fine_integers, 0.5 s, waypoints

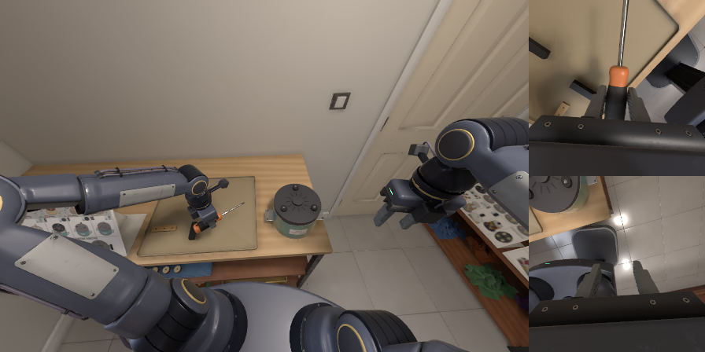R 279 -262 1222, 0 1 -100, 0 -100 -1, 48. L 338 237 1014, 0 0 -100, -73 -68 0, 32. Base. Camera 50 9 1593, 67 7 -74, 11 -99 0
27907,-26222,122181,-31361,73,-35,4838,33841,23744,101381,28765,-12596,21,3200,0,0,0

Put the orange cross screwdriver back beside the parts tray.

27902,-26235,122186,-31362,73,-34,4838,32671,25082,95593,24325,-19880,26,2314,2,-16,0
